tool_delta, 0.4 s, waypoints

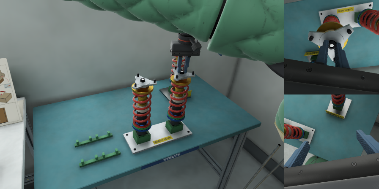R 397 361 941, -42 87 27, 56 0 83, 110. L 175 398 790, 0 100 0, -100 0 -4, 16. Camera 744, 1 55 83, 100 -2 0

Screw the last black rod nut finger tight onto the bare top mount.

R500500500 L500500499501501588484
